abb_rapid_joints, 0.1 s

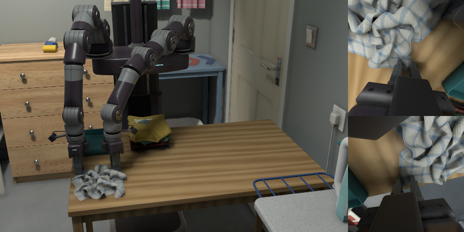R joints 15 59 44 55 -1 22 -99, 463 -297 13, 0 0 -100, 100 -9 0, 23. L joints -40 102 -10 40 -1 48 -37, 473 -158 13, 0 0 -100, -98 -22 -1, 23. Torso joints 840. Base. Camera 1867 -191 792, -91 17 -38, 19 98 -1
T_ROB_R: MoveAbsJ [14.9,59.0,44.3,54.5,-0.6,22.3,-99.1], vmax, fine, tool0;
T_ROB_R: g_MoveTo 22.5;
T_ROB_L: MoveAbsJ [-40.2,102.1,-10.3,39.7,-0.5,48.4,-37.0], vmax, fine, tool0;
T_ROB_L: g_MoveTo 23.1;
Set_torso [840.1];
Set_base [0.0,0.0,0.0];

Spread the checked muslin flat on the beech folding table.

T_ROB_R: MoveAbsJ [14.8,59.6,43.9,54.0,-0.5,22.6,-99.1], vmax, fine, tool0;
T_ROB_R: g_MoveTo 19.5;
T_ROB_L: MoveAbsJ [-40.0,103.1,-10.5,38.4,-0.5,49.0,-37.2], vmax, fine, tool0;
T_ROB_L: g_MoveTo 19.1;
Set_base [-0.1,0.0,0.0];
